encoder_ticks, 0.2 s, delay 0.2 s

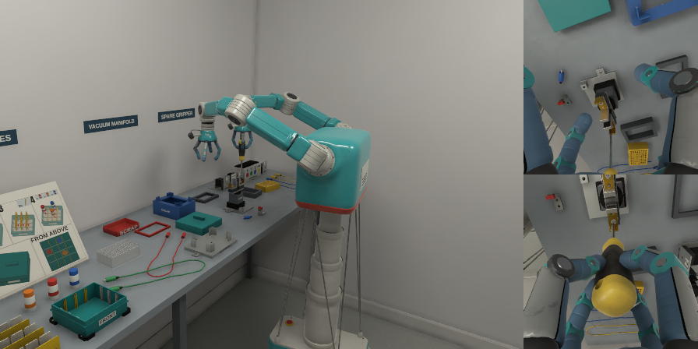R joints 114 31 -84 74 -63 91 -54, 466 -25 1155, -1 0 -100, 50 -87 -1, 23, tips 0 -15 123, 20 0 122, 0 21 122, -18 0 122. L joints 118 38 -112 65 -49 80 59, 552 157 1128, 0 0 -100, 94 35 0, 60, tips 0 37 123, 95 0 110, 0 -36 123, -93 0 111. Torso joints 478. Base. Camera -329 1670 1549, 36 -89 -27, -92 -39 4
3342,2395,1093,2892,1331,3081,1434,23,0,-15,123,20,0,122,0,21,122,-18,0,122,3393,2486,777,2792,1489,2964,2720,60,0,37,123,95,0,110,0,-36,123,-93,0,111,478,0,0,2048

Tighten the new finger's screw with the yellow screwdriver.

3302,2392,1160,2901,1270,3126,827,7,3,15,101,-22,-1,85,9,-19,90,17,-1,93,3393,2486,777,2792,1489,2963,2721,60,0,37,123,97,0,108,0,-37,123,-96,0,108,478,0,0,2048
